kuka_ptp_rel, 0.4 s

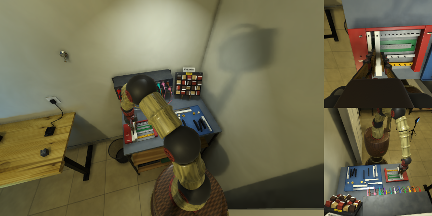R joints -5 27 34 86 0 33 24, 611 52 73, 0 0 -100, -32 -95 0, 14. Torso joints 276. Base. Camera 44 150 963, 54 -36 -76, -55 -84 0

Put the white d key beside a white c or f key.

PTP_REL {A1 -0.01, A2 0.93, A3 0.26, A4 -0.52, A5 0.00, A6 -0.66, A7 0.01}
GRIP(9.6)
